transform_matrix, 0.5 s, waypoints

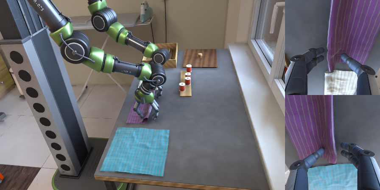R 428 -75 27, 4 0 -100, 100 1 4, 42, tips 0 -30 145, 12 29 147, -12 29 147. L 422 106 26, 4 0 -100, -100 -1 -4, 42, tips 0 30 145, 12 -29 147, -12 -29 146. Base. Camera 649 -923 729, -22 80 -55, 97 19 -11
right matrix: -0.015 0.999 0.038 0.428 1.000 0.015 0.004 -0.075 0.003 0.038 -0.999 0.027; gripper: 0.042; thumb: 0.000 -0.030 0.145; index: 0.012 0.029 0.147; middle: -0.012 0.029 0.147
left matrix: 0.012 -0.999 0.039 0.422 -1.000 -0.012 0.001 0.106 0.000 -0.039 -0.999 0.026; gripper: 0.042; thumb: 0.000 0.030 0.145; index: 0.012 -0.029 0.147; middle: -0.012 -0.029 0.146
base: 0.000 0.000 0.000

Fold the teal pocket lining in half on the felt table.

right matrix: -0.015 0.999 0.046 0.422 1.000 0.015 0.002 -0.077 0.002 0.046 -0.999 0.069
left matrix: 0.012 -0.999 0.047 0.418 -1.000 -0.012 -0.001 0.107 0.002 -0.047 -0.999 0.068; thumb: 0.000 0.031 0.146; middle: -0.012 -0.030 0.146
